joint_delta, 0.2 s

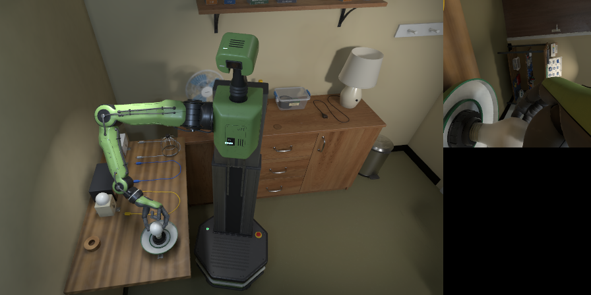R joints -54 92 109 32 -18, 349 -300 128, 71 26 -66, -34 94 0, 46, tips 12 16 124, 23 77 125, 5 75 125, -10 43 56. Torso joints 827. Base. Camera 886 45 1120, -72 -9 -68, -13 99 0

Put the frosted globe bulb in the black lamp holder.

R499501498500501485t504516498i500491499m501494498r500500500 B500500500
